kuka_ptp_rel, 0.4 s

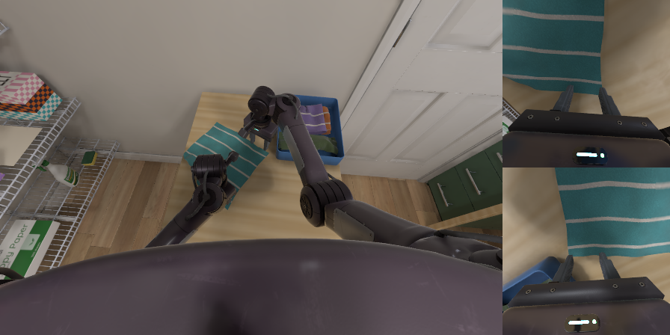R joints 36 -10 -6 57 -54 -96 -79, 574 -52 806, 0 0 -100, 60 80 0, 49. L joints 0 14 -43 111 45 -103 -43, 372 87 794, 4 -1 -100, -67 -75 -2, 49. Torso joints 740. Base. Camera 121 -2 1433, 49 -2 -87, -4 -100 0

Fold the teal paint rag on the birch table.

R: PTP_REL {A1 -2.33, A2 1.26, A3 -1.52, A4 1.30, A5 -0.06, A6 1.81, A7 1.11}
L: PTP_REL {A1 -1.49, A2 -0.56, A3 -0.58, A4 -1.08, A5 0.78, A6 2.34, A7 1.17}
